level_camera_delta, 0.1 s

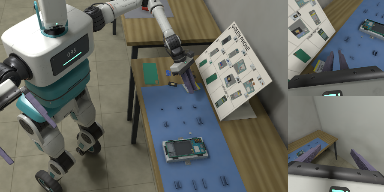R -242 678 402, 70 49 -53, -67 19 -72, 128. L 332 1020 942, 48 79 -39, -62 0 -78, 20. Base. Camera 1102, 7 75 65, 100 -9 0

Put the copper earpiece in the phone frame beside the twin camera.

R500500500 L499503552501483500500 B500500500
